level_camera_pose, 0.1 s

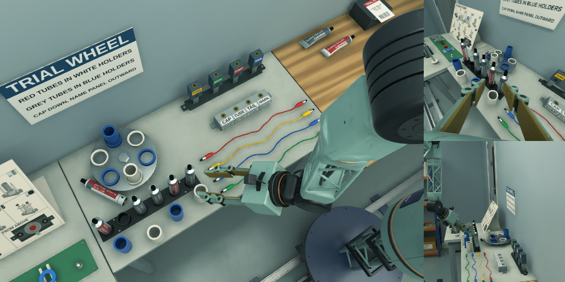R 30 1030 298, -71 66 23, 32 1 95, 57. Base. Camera 2099, 3 92 39, 100 -4 0
R507758324429566523532501595057 B500500500

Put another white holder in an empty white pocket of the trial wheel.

R509766324432567529539500592057
